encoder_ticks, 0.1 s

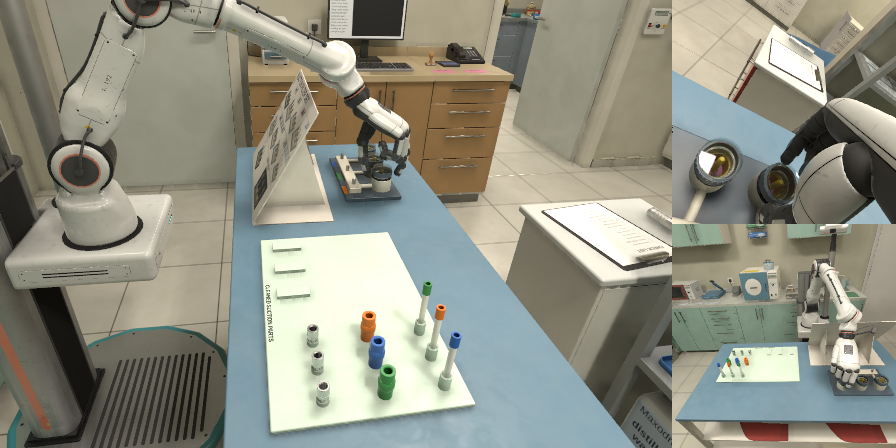R joints -10 22 92 -33 38 26, 746 89 73, -1 -1 -100, 98 -18 -1, 37, tips 21 26 176, 21 108 178, 9 62 105, -14 57 94, -31 55 85. Torso joints 450. Base. Camera 440 -939 541, 15 84 -52, 99 -16 4
1937,2303,3097,1669,2484,2346,37,21,26,176,21,108,178,9,62,105,-14,57,94,-31,55,85,450,0,0,2048

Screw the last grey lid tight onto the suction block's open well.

1969,2296,3108,1850,2427,2096,37,21,26,176,21,107,178,8,62,105,-14,57,94,-30,55,85,450,0,0,2048
